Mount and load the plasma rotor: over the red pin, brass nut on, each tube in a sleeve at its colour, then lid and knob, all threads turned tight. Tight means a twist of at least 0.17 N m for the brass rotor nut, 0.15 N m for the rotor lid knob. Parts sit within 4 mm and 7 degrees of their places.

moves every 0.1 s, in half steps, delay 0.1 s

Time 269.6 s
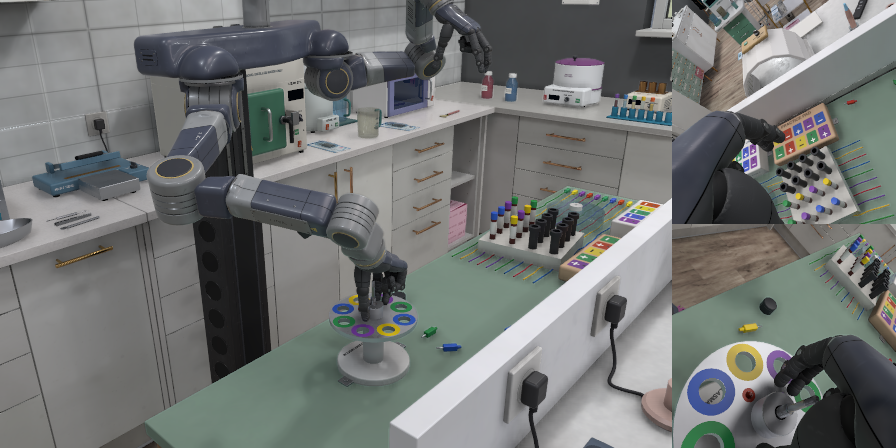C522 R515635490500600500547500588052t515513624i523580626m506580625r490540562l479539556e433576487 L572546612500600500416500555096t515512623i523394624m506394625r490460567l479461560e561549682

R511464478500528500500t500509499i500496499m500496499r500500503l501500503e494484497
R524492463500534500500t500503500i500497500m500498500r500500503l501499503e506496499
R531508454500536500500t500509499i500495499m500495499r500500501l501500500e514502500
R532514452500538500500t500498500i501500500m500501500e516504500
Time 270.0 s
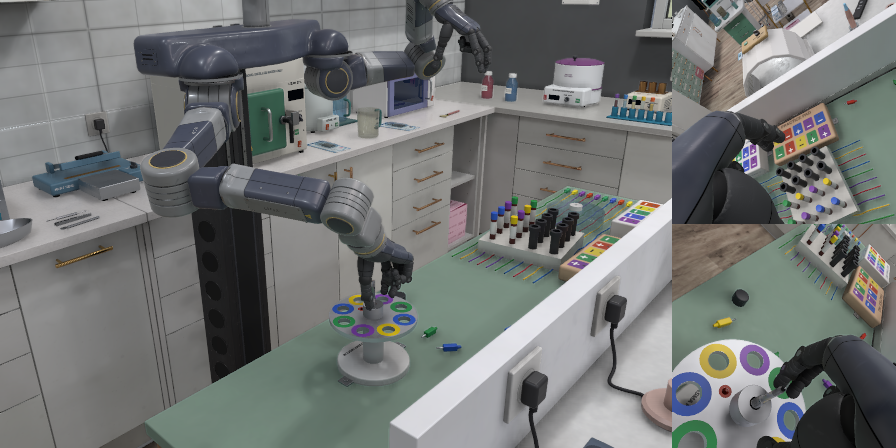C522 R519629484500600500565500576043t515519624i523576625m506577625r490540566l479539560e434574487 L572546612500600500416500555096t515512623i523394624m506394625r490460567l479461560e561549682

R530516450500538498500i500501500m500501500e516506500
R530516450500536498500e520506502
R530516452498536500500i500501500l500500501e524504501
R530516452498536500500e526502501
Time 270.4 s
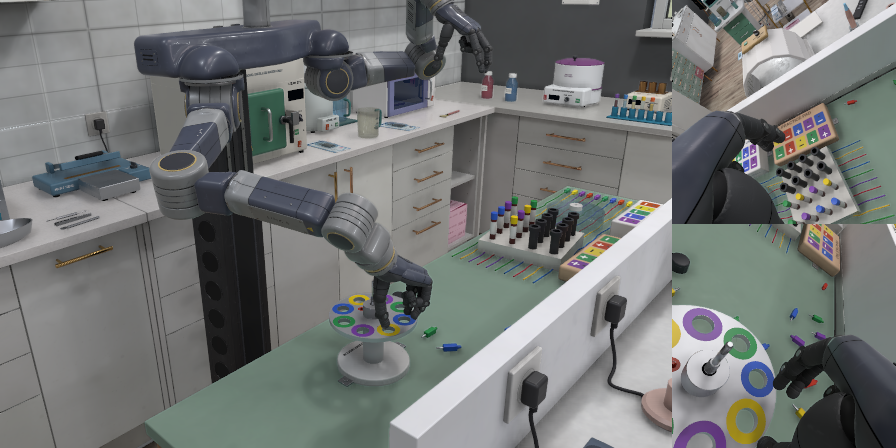C522 R527633472500600501584500554044t515518624i523576625m506577625r490540566l479539559e438575487 L572546612500600500416500555096t515512623i523394624m506394625r490460567l479461560e561549682

R532516452498536498500e527504503
R530520452500538498500e529504503
R525532459500538500500
R520542467498536500500
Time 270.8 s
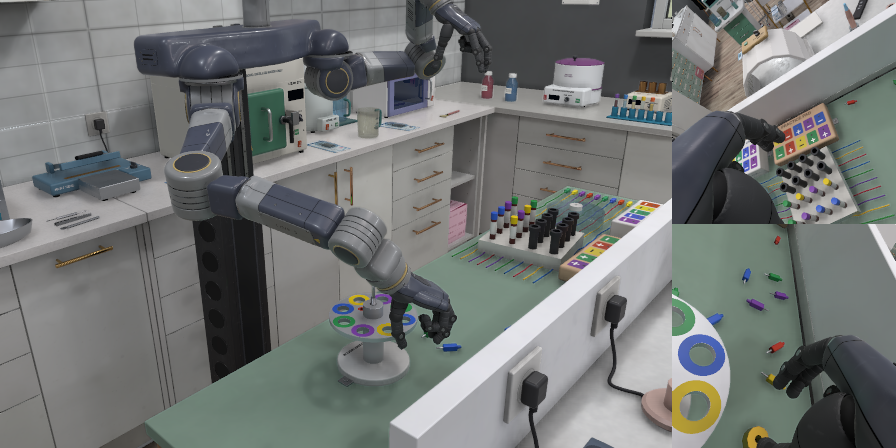C522 R534638461500600501596500527044t515518624i524577625m506577625r490540566l479539560e443576487 L572546612500600500416500555096t515512623i523394624m506394625r490460567l479461560e561549682

R513552478498532500500
R508556487498528498500
R503552496500522498500
R500540500500516500500
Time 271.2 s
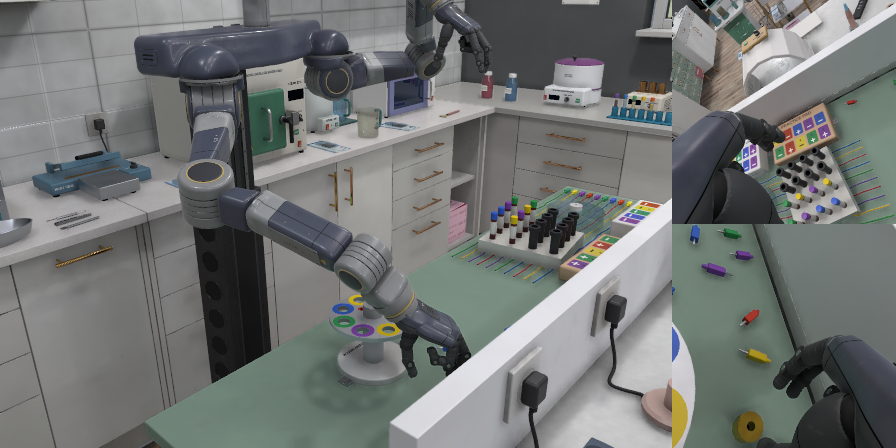C522 R537650456500600500600500504044t515518624i524577625m506577625r490540566l479539560e445582489 L572546612500600500416500555096t515512623i523394624m506394625r490460567l479461560e561549682

R498522500498508500500
hold
hold
hold
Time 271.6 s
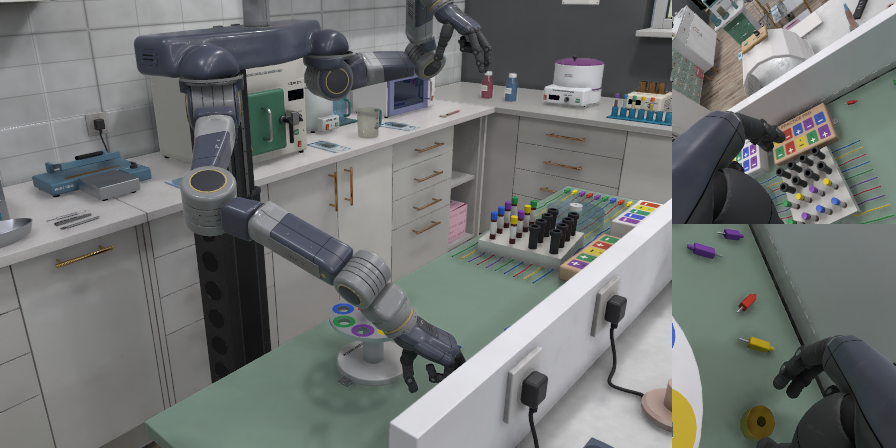C522 R537654456500600500600500499044t515518624i524577625m506577625r490540566l479539560e445583490 L572546612500600500416500555096t515512623i523394624m506394625r490460567l479461560e561549682

hold
R498518502
R496538502t500504500i500496500m500496500e515516508
R496542502t500505500i500495500
R498534500m500495500
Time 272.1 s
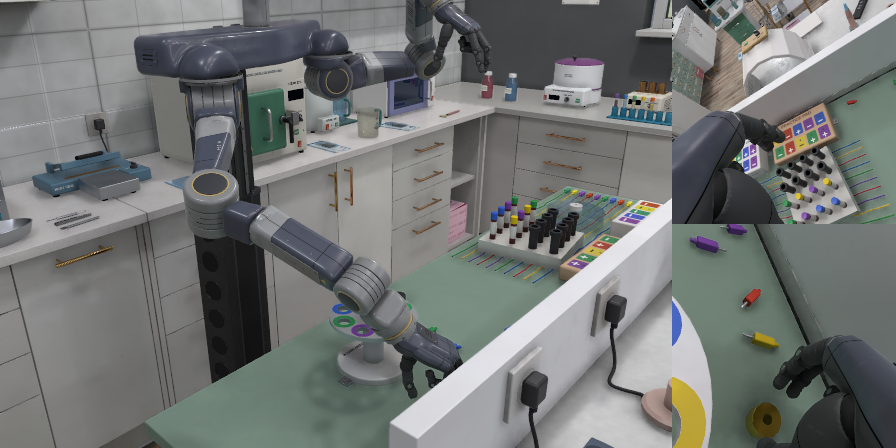C522 R537660456500600500600500499041t515519624i524575625m506575625r490540566l479539560e447586491 L572546612500600500416500555096t515512623i523394624m506394625r490460567l479461560e561549682

R498518500t500503500i500496500m500495500
Rt500503500i500496500m500496500
Ri500496500m500495500
Rt499503500i500495500m500495500
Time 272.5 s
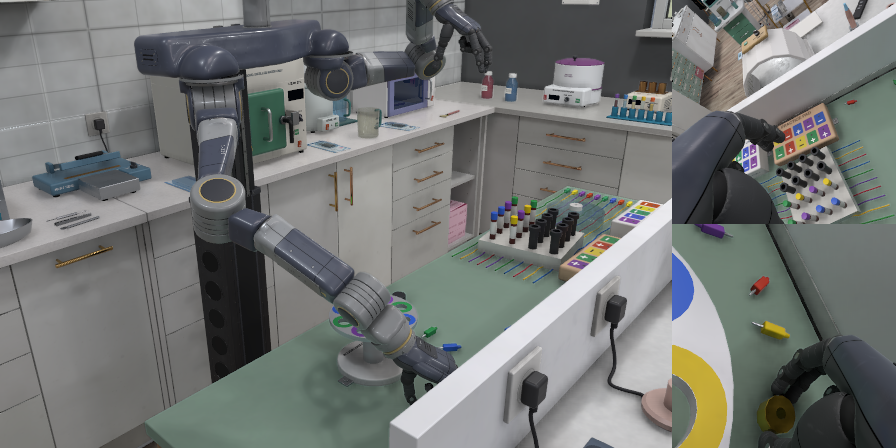C522 R537664456500600500600500499031t516523624i524569625m506569625r490540566l479539560e448588492 L572546612500600500416500555096t515512623i523394624m506394625r490460567l479461560e561549682

R498498502t499503500i500496500
Rt500499500i500495500m500501500
Rt501505499i500498499m500498499l500500499
Rt502517496i499494498m500492497r500500497l500500497
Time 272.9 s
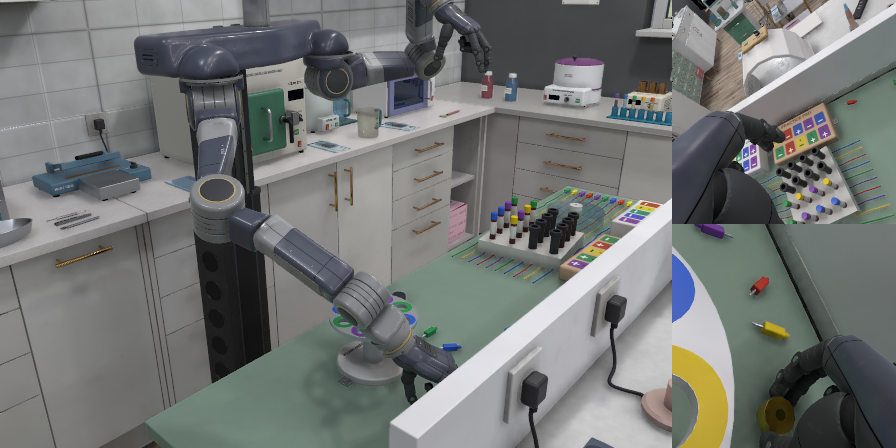C522 R537664456500600500600500499028t515523624i524565626m506567625r490540566l479539560e448588492 L572546612500600500416500555096t515512623i523394624m506394625r490460567l479461560e561549682

R498494502t502518495
R498476502t501514497m500494498r500500497l501500497
R498454500t501515496i499492498m499493497r500500497l501501498
R498438502t502518495i498490497m499491496l501501498
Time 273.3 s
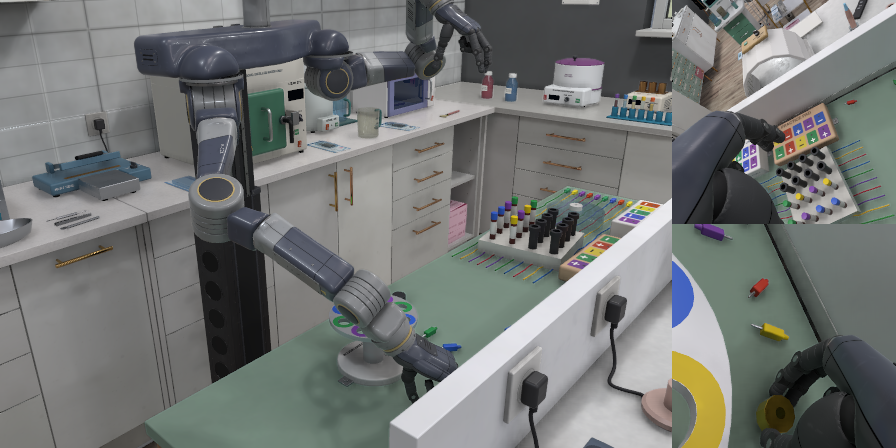C522 R537660456500600500600500499025t515526624i524566625m507566625r490540563l479539557e446585491 L572546612500600500416500555096t515512623i523394624m506394625r490460567l479461560e561549682

R498428502t502520494m499490496r500500497l500500498e486458484
R498432502t502522493i498489496m500490496r500500497l500500498
R498444502t503525492i498487496m500489496l500500498
R498458502t503526491m500488495r500501497l500501498
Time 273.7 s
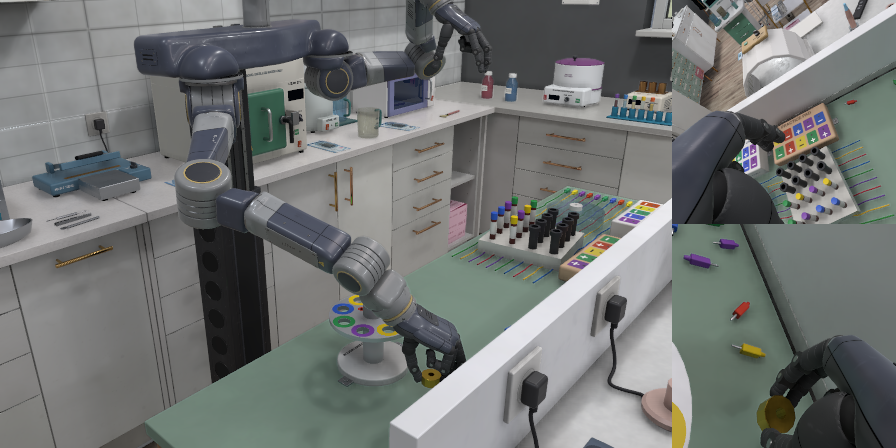C522 R537646456500600500600500499024t515526624i523566625m506565624r490540559l479540554e443577488 L572546612500600500416500555096t515512623i523394624m506394625r490460567l479461560e561549682

R498470500l500501498
R498482500
hold
Rr500501499l500501499
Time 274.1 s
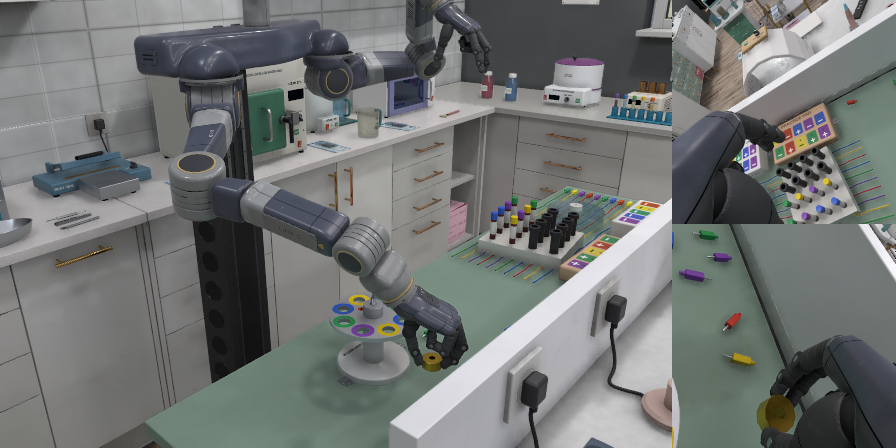C522 R537641456500600500600500499024t515527624i523566625m506565625r490541557l478541552e442575487 L572546612500600500416500555096t515512623i523394624m506394625r490460567l479461560e561549682

hold
B500500499
Rr499502499 B501501491
B503503475
B505506458
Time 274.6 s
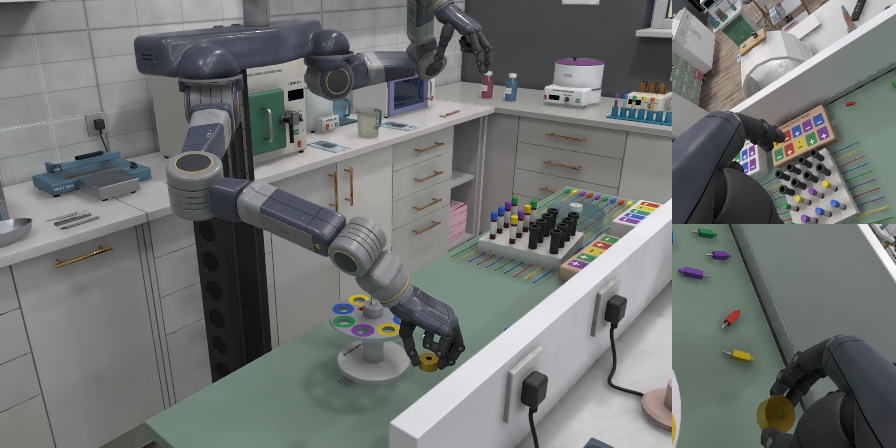C522 R532641453500600500600500495024t515527624i523566625m506565625r490543556l478542551e439575488 L573546608500600500418500558096t515512623i523394624m506394625r490460567l479461560e564549678

R498500500 B507508446
B508509439
B508509436
B508508439
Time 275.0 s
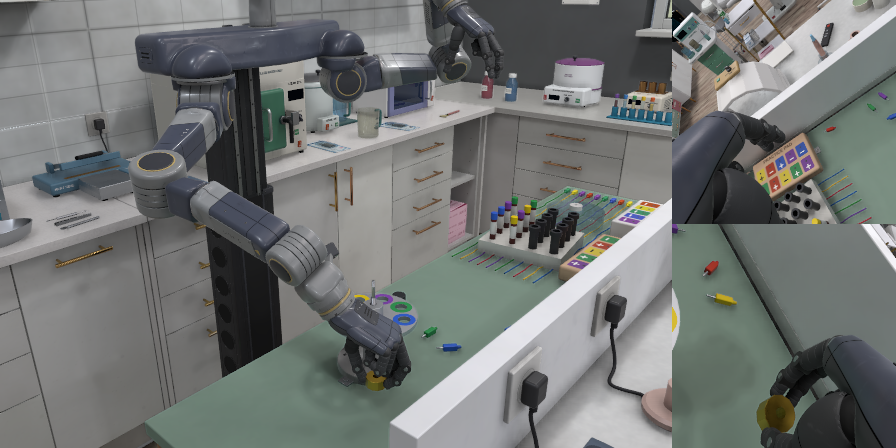C522 R506641442500600500597500477024t515527624i523566625m506565625r490543556l478542551e421575493 L575547587500600500430500572096t515512623i523394624m506394625r490460567l479461560e579549657

B507507447
B505505459
B503503475
hold
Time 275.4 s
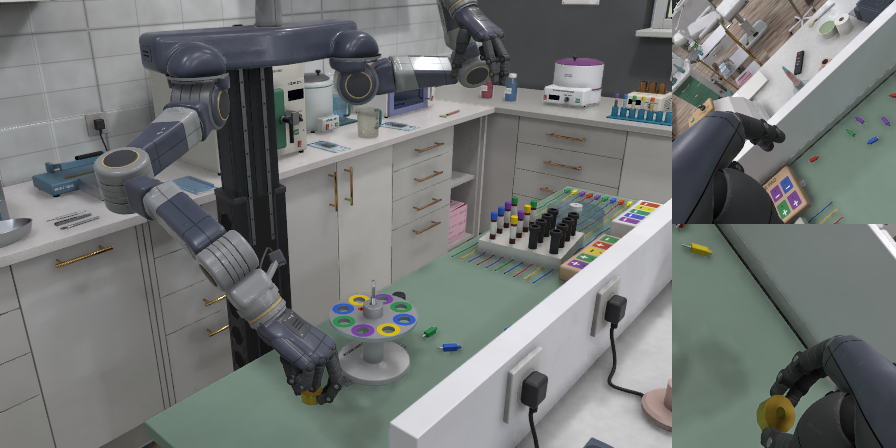C522 R486641436500600500594500465024t515527624i523566625m506565625r490543556l478542551e408575498 L573546571500600500440500580096t515512623i523394624m506394625r490460567l479461560e586549640

hold
R503474512500490500500 B500500500
R509454521500480500500
R516458534500472500500
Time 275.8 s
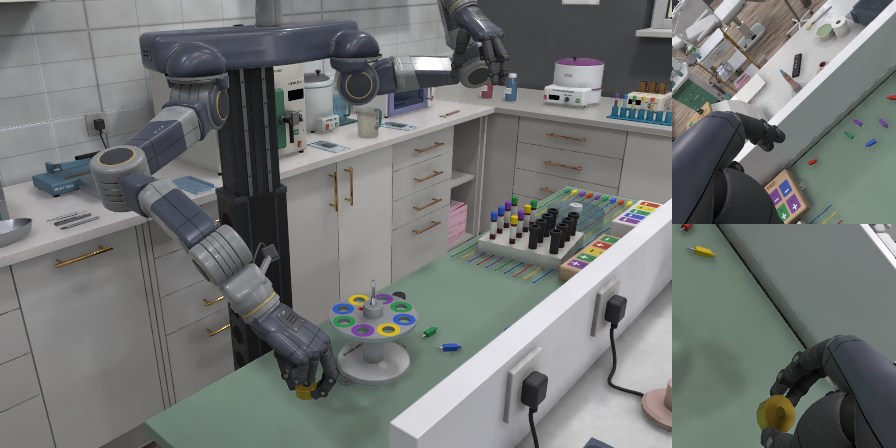C522 R487636438500600500596500472024t515527624i523566625m506565625r490543556l478542551e407574498 L573546571500600500440500580096t515512623i523394624m506394625r490460567l479461560e586549640

R524470547500466500500
R527474555500464500500t502525492e511492495
R527474557500462500500e513490494
R527476555500462500500e521492491
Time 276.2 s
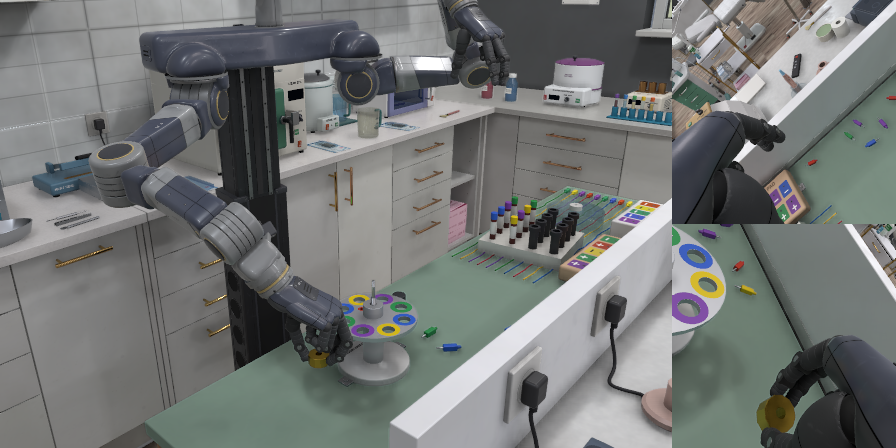C522 R493630450500600500600500499024t515527624i523566625m506565625r490543556l478542551e409572497 L573546571500600500440500580096t515512623i523394624m506394625r490460567l479461560e586549640

R527476555500464500500
R527476555500464500500
R527476555500462500500
R527476553500462500500
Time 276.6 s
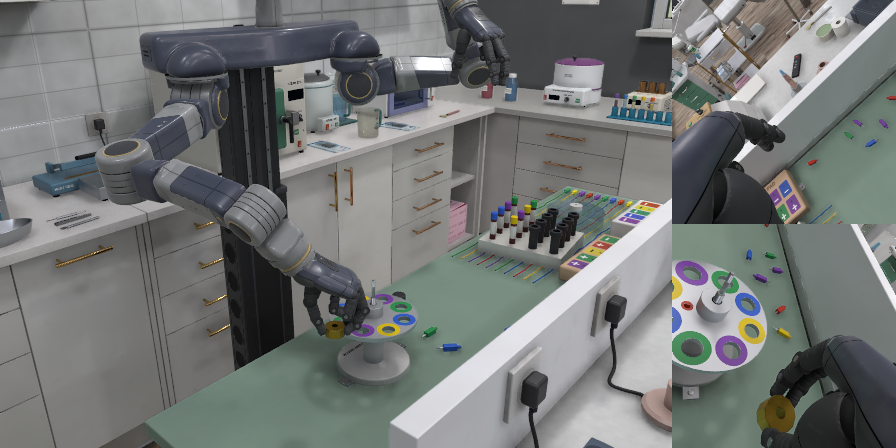C522 R499625461500600499596500528024t515527624i523566625m506565625r490543556l478542551e413571496 L573546571500600500440500580096t515512623i523394624m506394625r490460567l479461560e586549640

R527474555502464500500e533490492
R527474555502464500500e535484492
R527476555500464500500e539486491
R527476555500464500500e541490493
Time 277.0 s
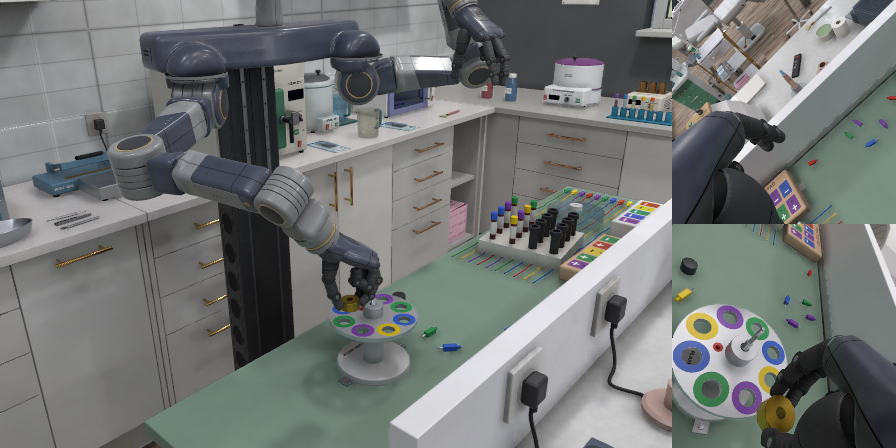C522 R506620473500600500584500554024t515527624i523566625m506565625r490543556l478542551e419568495 L573546571500600500440500580096t515512623i523394624m506394625r490460567l479461560e586549640

R527476555500464500500e542490495
R527476553500464500500e542488497
R527476553500464500500
R524478547500466500500
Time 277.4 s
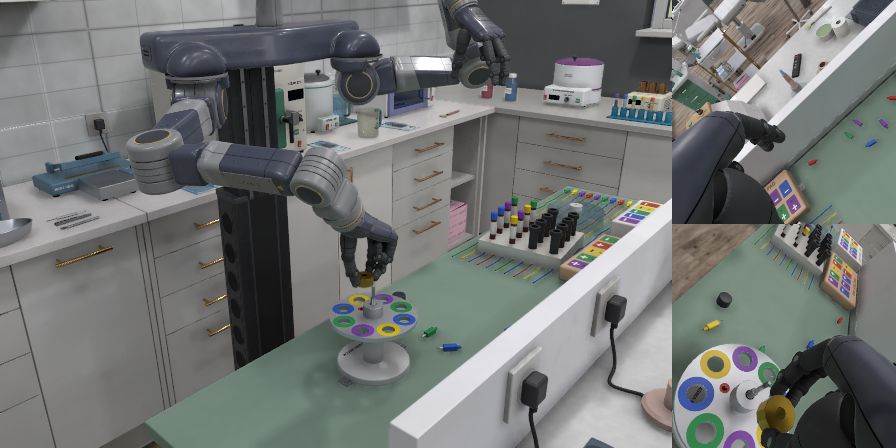C522 R512615485500600500566500575024t515527624i523566625m506565625r490543556l478542551e428566494 L573546571500600500440500580096t515512623i523394624m506394625r490460567l479461560e586549640

R519486540500470500500
R509502527500478500500
R504516514502486500500
R499514506
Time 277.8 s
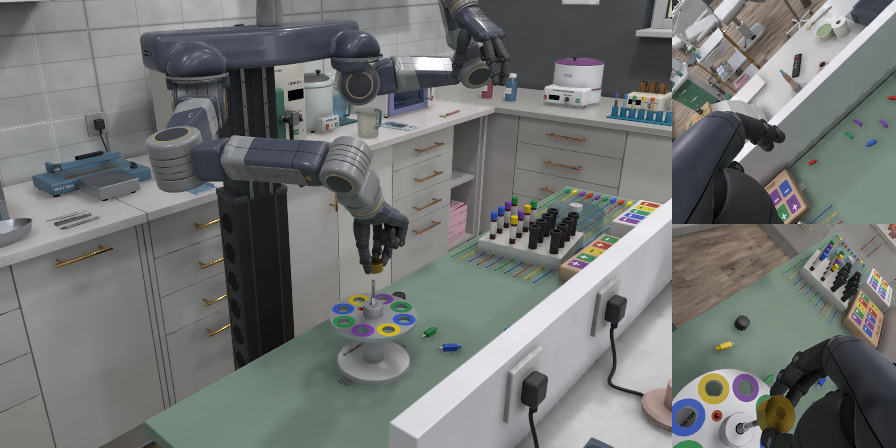C522 R516615491500600500551500586024t515527624i523566625m506565625r490543556l478542551e434566494 L574546571500600500440500580096t515512623i523394624m506394625r490460567l479461560e586549640

hold
hold
hold
R496508499
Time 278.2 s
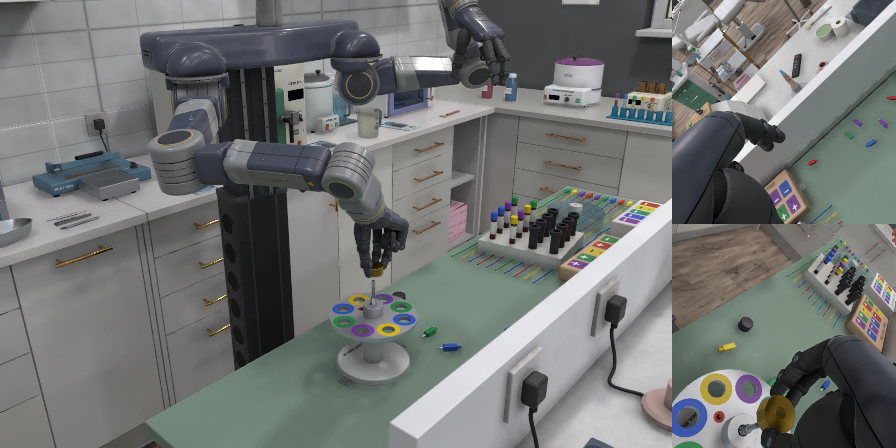C522 R515616491500600500551500586024t515527624i523566625m506565625r490543556l478542551e434567494 L573546571500600500440500580096t515512623i523394624m506394625r490460567l479461560e586549640

R493520495
R495526495e504506501
R498526498498500500500
R498530502
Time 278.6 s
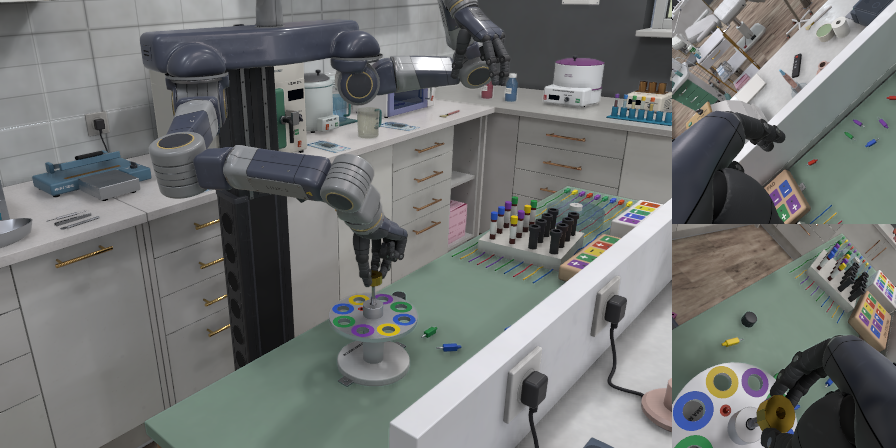C522 R515622490500600500551500586024t515527624i523566625m506565625r490543556l478542551e434569494 L573546571500600500440500580096t515512623i523394624m506394625r490460567l479461560e586549640

R496536502
R498530502
R498520502
R498516502
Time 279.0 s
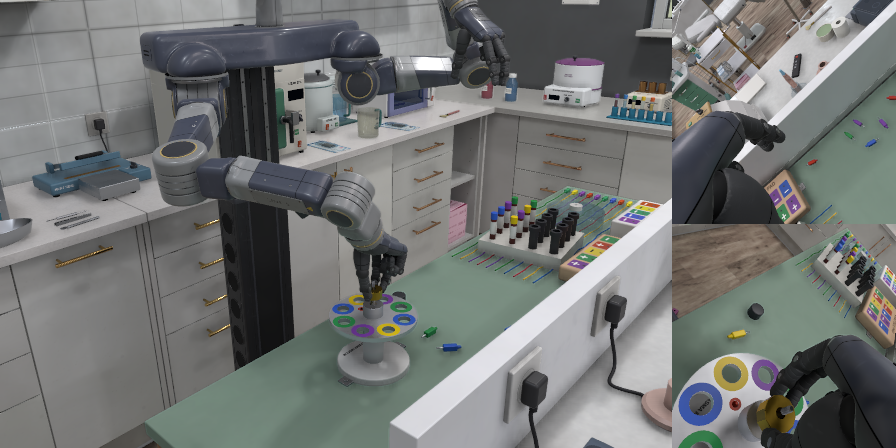C522 R515628490500600500551500586024t515527624i523566625m506565625r490543556l478542551e435572495 L573546571500600500440500580096t515512623i523394624m506394625r490460567l479461560e586549640

R498512500
R498506500
hold
hold
hold
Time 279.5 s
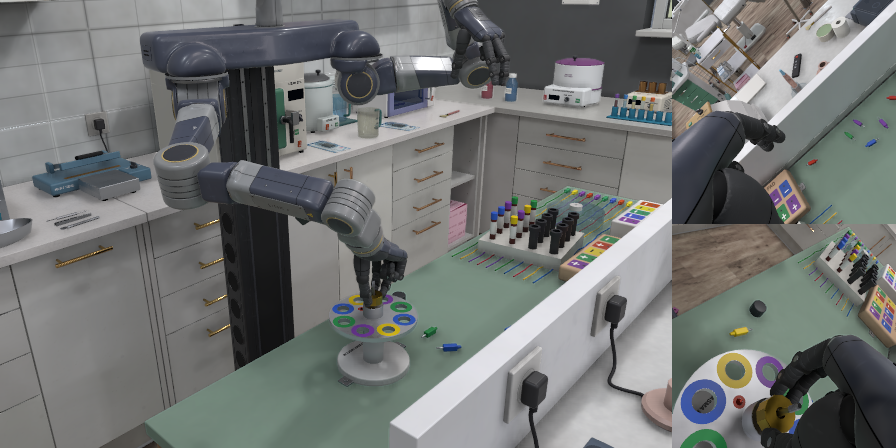C522 R515630490500600500551500586024t515527624i523566625m506565625r490543556l478542551e435573495 L573546571500600500440500580096t515512623i523394624m506394625r490460567l479461560e586549640

R496500500500526500500t503536485i498481493m499483493e473500497
R496500500500554500500t504538483i498480493m499482492
R496502500500578500500t504540482i497477492m499479492
R498502500498594500500m500479491e420494504
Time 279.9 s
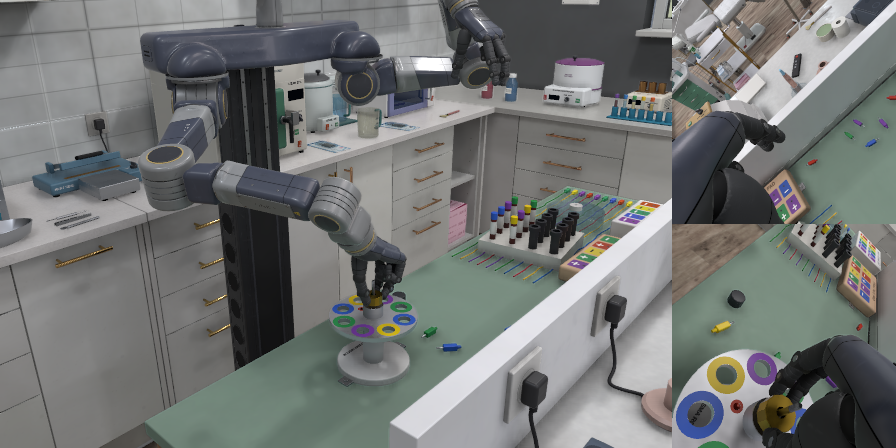C522 R515630490499600500579500562023t514527624i525565625m505565625r490543556l478542551e424575495 L573546571500600500440500580096t515512623i523394624m506394625r490460567l479461560e586549640

R498500500498590498500e437458498
R498502500500578498500t507541481e461418493
R498502498500570500500e493386491 Le500500500
R496502499500562502500
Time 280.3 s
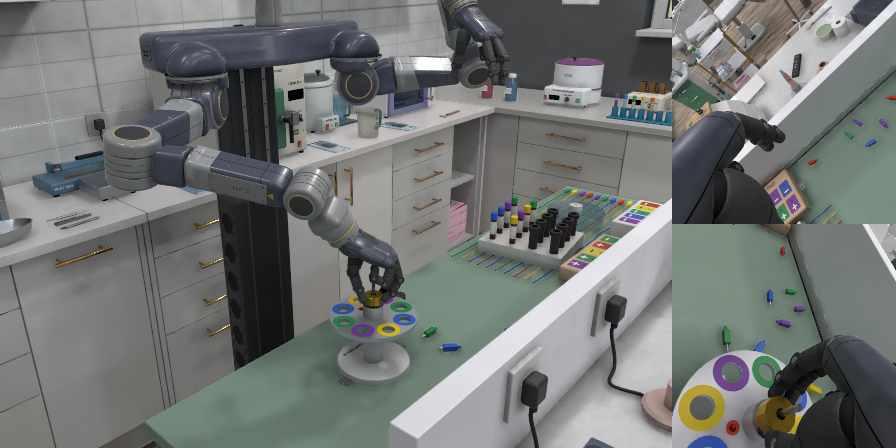C522 R515630490500600500600500504023t511527624i525563625m508565625r490543556l478542551e415558494 L573546571500600500440500580096t515512623i523394624m506394625r490460567l479461560e586549640

R496502499500554500500
R496502499500550500500t510541480i496480492
R496502500500552502500e528470501
R496502500500558502500
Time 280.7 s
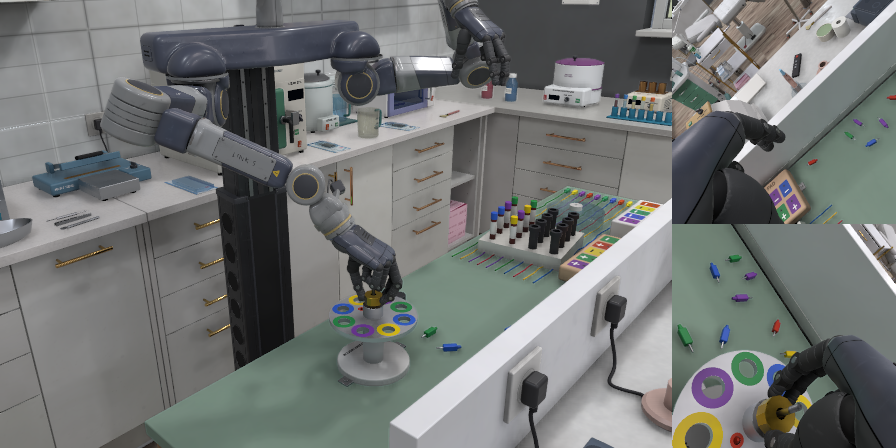C522 R515630490500600500594500465023t512527624i525564625m508565625r490543556l478542551e419545495 L574546571500600500440500580096t515512623i523394624m506394625r490460567l479461560e586549640

R496502500500562500500t510541481m497478490
R496502500500568500500
R498502500500582502500e554530493
R498502500500596502500e582524498
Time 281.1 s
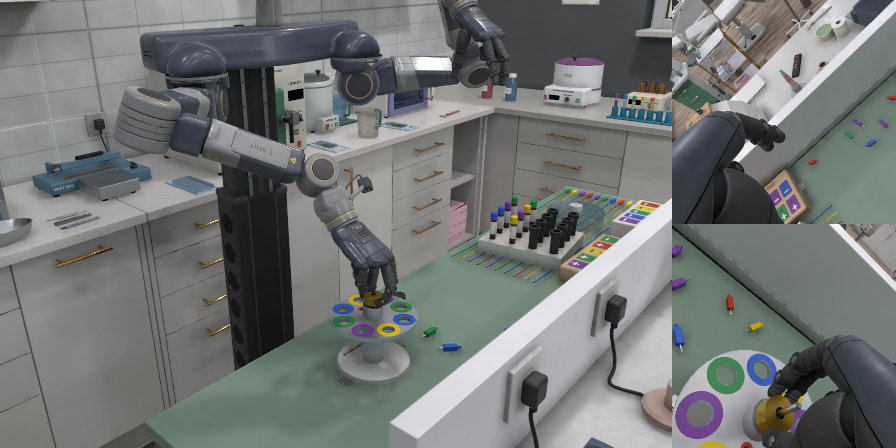C522 R515630490500600500563500422023t514527624i525564625m507564625r490543556l478542551e426550493 L573546571500600500440500580096t515512623i523394624m506394625r490460567l479461560e586549640

R498502500500602500500t509541480i495479491m498479490
R498502502500604500500e594534511
R498502500500604502500
R498502502500602502500t505535486i499481493m501486493e590534523
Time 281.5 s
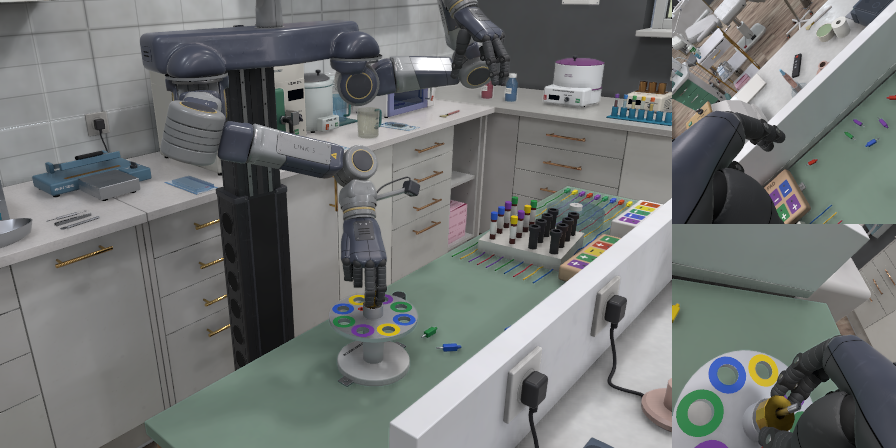C522 R515630490501600500489500401022t518526624i521566625m503562625r490543556l478542551e445557495 L573546571500600500440500580096t515512623i523394624m506394625r490460567l479461560e586550640

R498502502500582502500t500514496i500492498m501495498
R500502502500558502500t498499500i501500500m501501500
R498502502502532500500t499498500i500502500m500503500
Rt500497500i500503500m500503500
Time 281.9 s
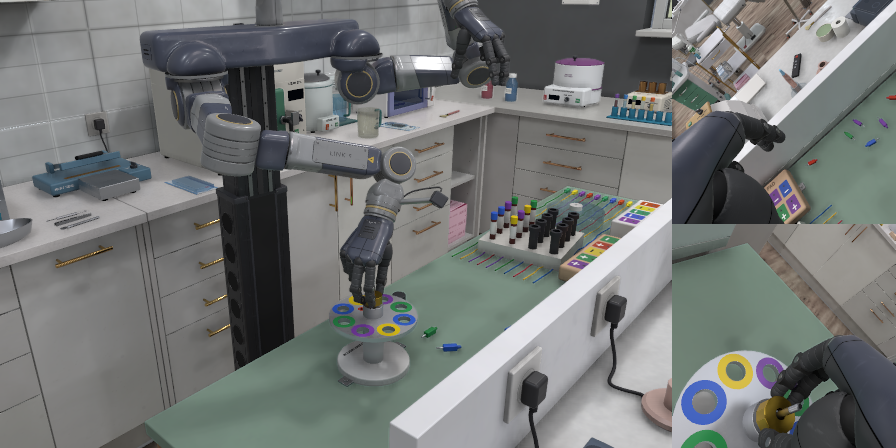C522 R515630490500600499447500416027t516524624i523567625m504565625r490543556l478542551e455562499 L574547571500600500440500580096t515512623i523394624m506394625r490460567l479461560e586549640

Rt501497500i500504500m500504500
R498500502500500502500t500492500i500509500m501510500r500499502l500500502
Rt499494500i501506500m502509500r500498506l501498505
Rt499497500r500498504l501497505
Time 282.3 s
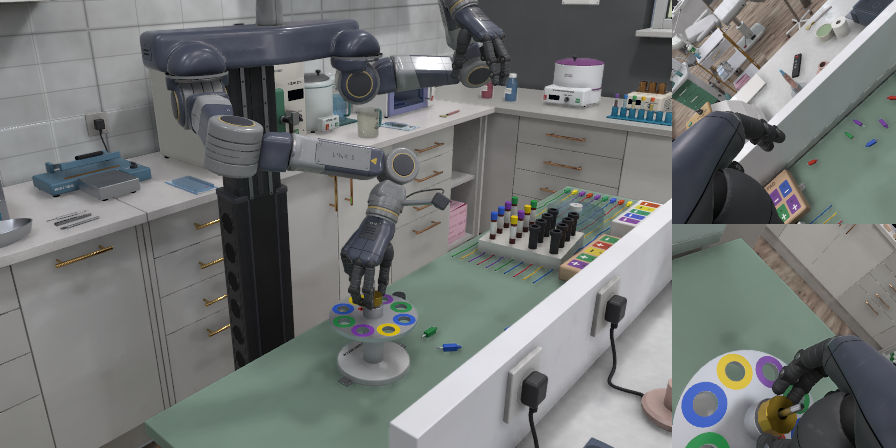C522 R515631490500600499446499416041t516518624i523575625m505574625r490542558l478542553e456562499 L574546571500600500440500580096t515512623i523394624m506394625r490460567l479461560e586549640

Rr500498507l501498505
Rt499501500m501500500l500500503e494534501
Rr500499504l500500502e488562503
Rr500500502l500500502e491564507
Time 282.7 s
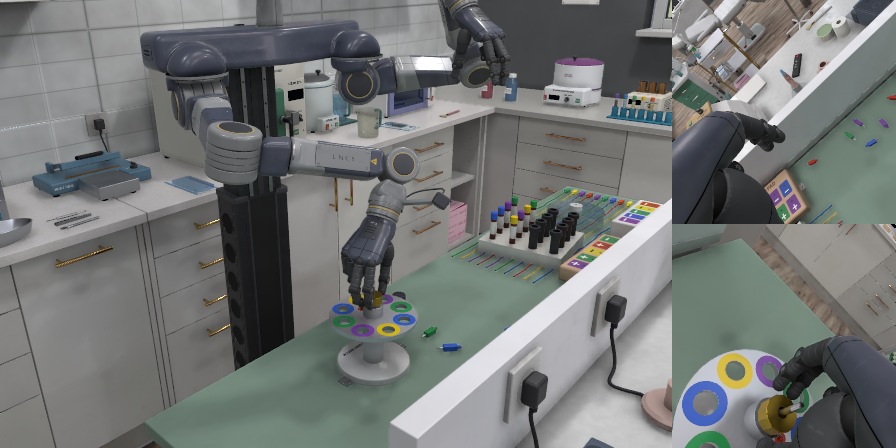C522 R515631490500600500446500416042t515518624i523575625m506575625r490540565l478540558e455569499 L574546571500600500440500580096t515512623i523394624m506394625r490460567l479461560e586549640

Re491562511
Re496564517
Re498558518
hold
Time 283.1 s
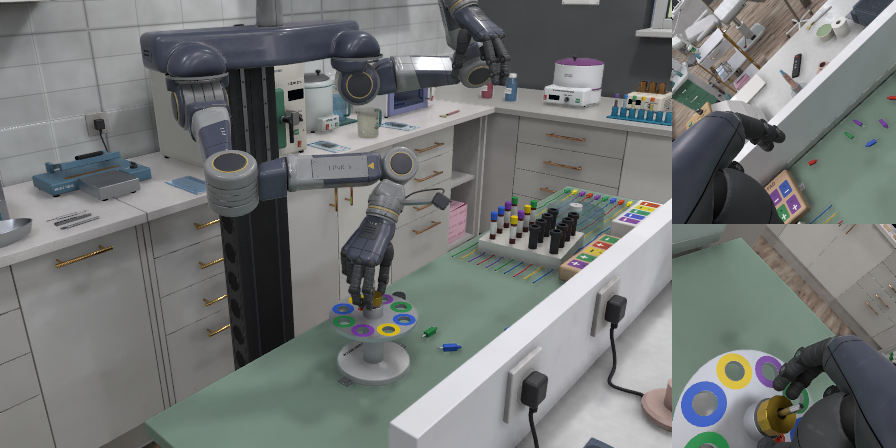C522 R515630490500600500446500416042t515518624i523575625m506575625r490540566l478539559e453582502 L574546571500600500440500580096t515512623i523394624m506394625r490460567l479461560e586549640

Re501514506
hold
hold
hold
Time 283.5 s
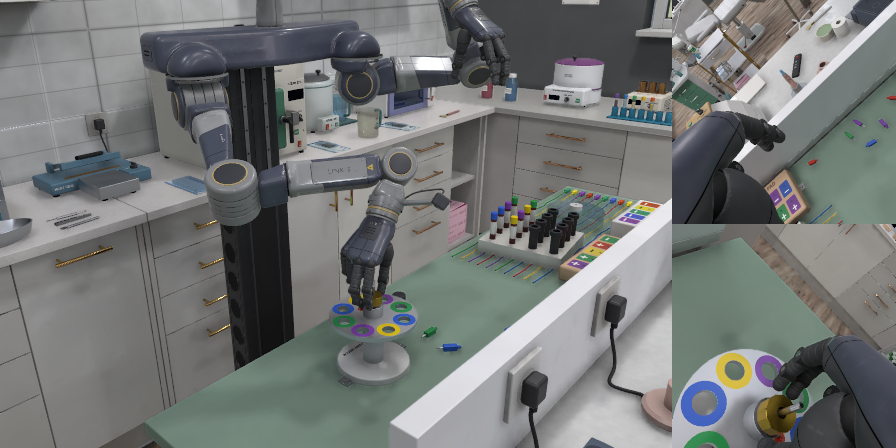C522 R515631490500600500446500416042t515518624i523575625m506575625r490540566l478539559e453584503 L574546571500600500440500580096t515512623i523394624m506394625r490460567l479461560e586549640

R496498500500474500500
R496498500500446500500
R496500500500424500500e435486476
R496500500502408500500
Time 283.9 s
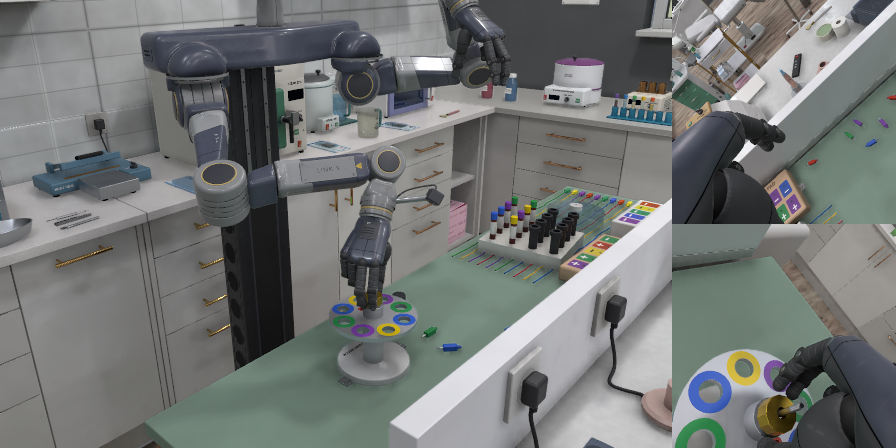C522 R515631490499600499480499402042t515518624i523575625m506575625r490540566l478539559e444583500 L574546571500600500440500580096t515512623i523394624m506394625r490460567l479461560e586549640

R496498500502402500500e405478477
R496498500500402498500
R496500500500402500500e404478492
R498500502502402500500
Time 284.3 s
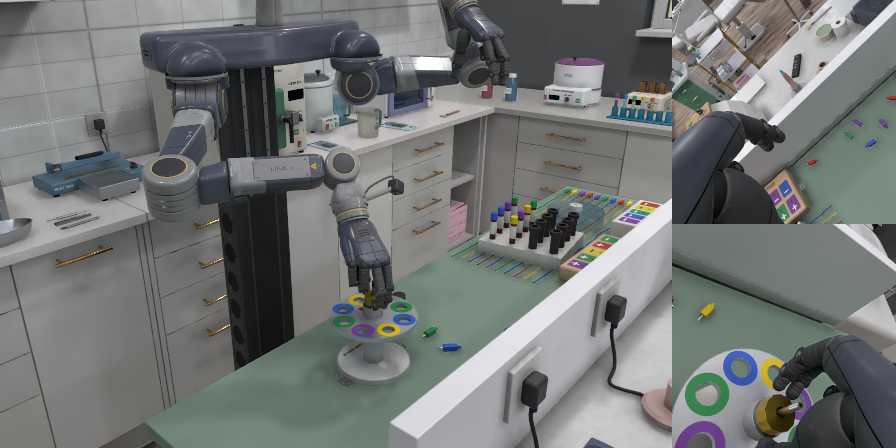C522 R515631490499600499553500415042t515518624i523575625m506575625r490540566l478540559e424578496 L573546571500600500440500580096t515512623i523394624m506394625r490460567l479461560e586549640

R498498502502408500500e432470500
R498498500502416498500e453454498
R498498498502422498500
R500498498502428498500
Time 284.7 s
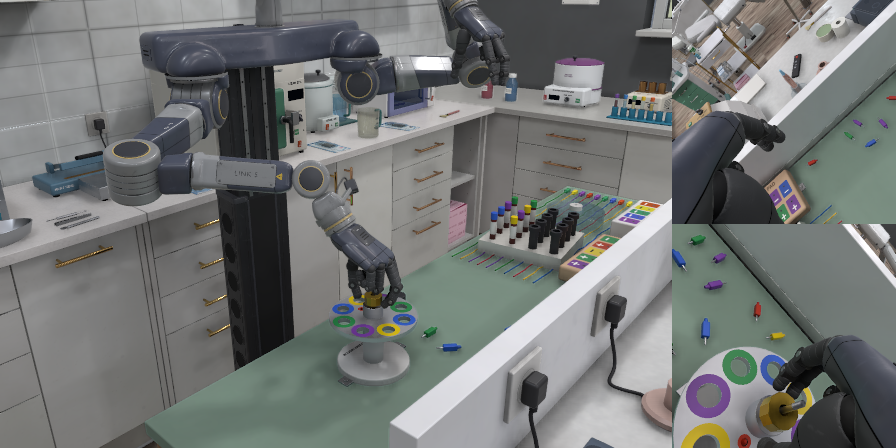C522 R515631491499600500594501466042t515518624i523575625m506575625r490540566l478540559e412570496 L573546571500600500440500580096t515512623i523394624m506394625r490460567l479461560e586549640

R500496498500432498500
R500496500500430498500
R498498502500428500500
R498500502500424500500e542514495
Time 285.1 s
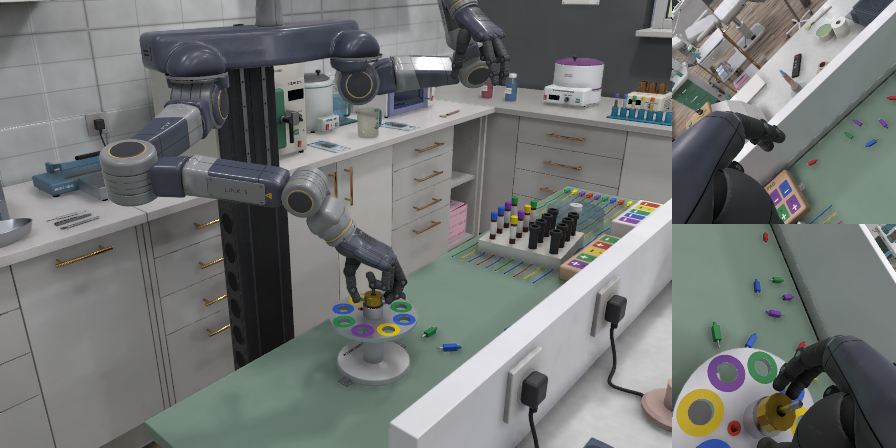C522 R515630490500600500598500519042t515518624i523575625m506575625r490540566l478540559e414574496 L573546571500600500440500580096t515512623i523394624m506394625r490460567l479461560e586549640

R498500502500414500500
R500496502500404500500e584504494
R500498504500400500500
R500498502500400500500
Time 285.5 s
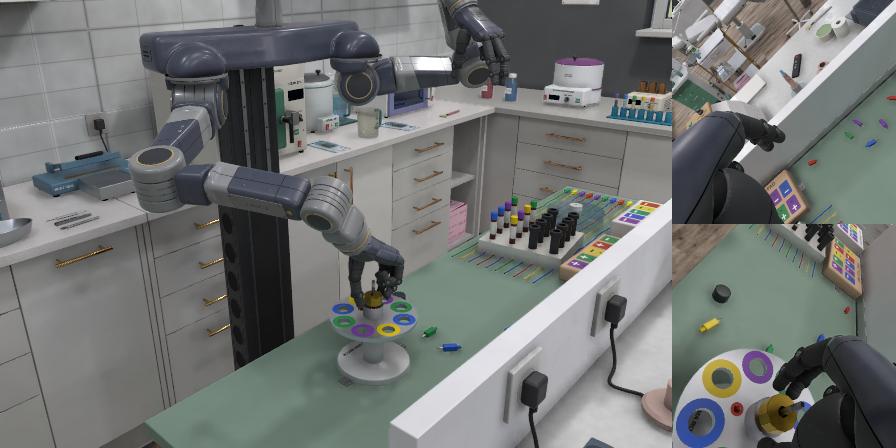C522 R515630490500600500563500578042t515518624i523575625m506575625r490540566l478540559e430574495 L573546571500600500440500580096t515512623i523394624m506394625r490460567l479461560e586549640

R498500502500400500500e620474511
R496498502500402500500t500503500i500497500m500497500
R496496500498422500500t500505500i500495500m500495500
R496498500498446500500i500495500
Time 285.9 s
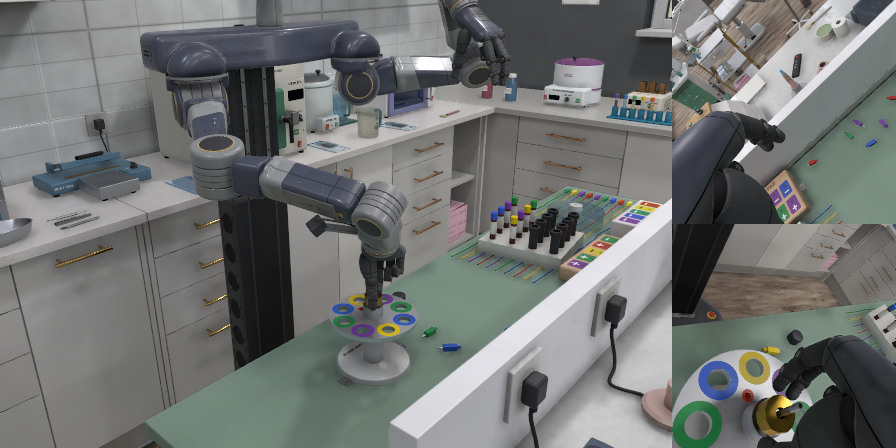C522 R515630490500600500498500600037t515520624i523572625m506573625r490540566l478540559e453570499 L574547571500600500440500580096t515512623i523394624m506394625r490460567l479461560e586549640

R496498500498470500500t500504500i500495500m500495500
Rt500504500i500495500m500495500
Rt500504500i500495500m500495500
Rt500504500i500495500m500495500
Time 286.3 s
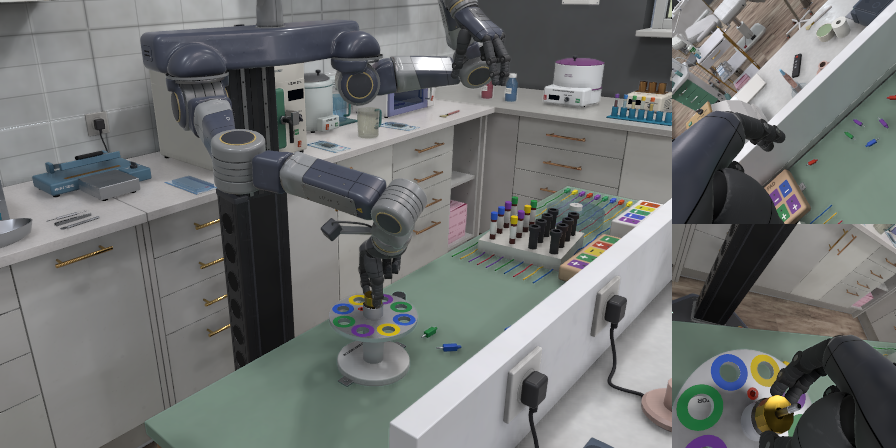C522 R515630490500600500485500599028t515524624i524567626m506567625r490540566l478540559e457569500 L573546571500600500440500580096t515512623i523394624m506394625r490460567l479461560e586549640

Rt501505499i500497499m500498499
R496500500t502521494i499489497m499491496r500500498l501500498
R496500500500512500500t504536485i498482493m499484492r500500497
R496500500500536500500t505541481i497479492m499481491l501501497
R496500500500560500500t506541481i496478491m499481491r500500497e437508480
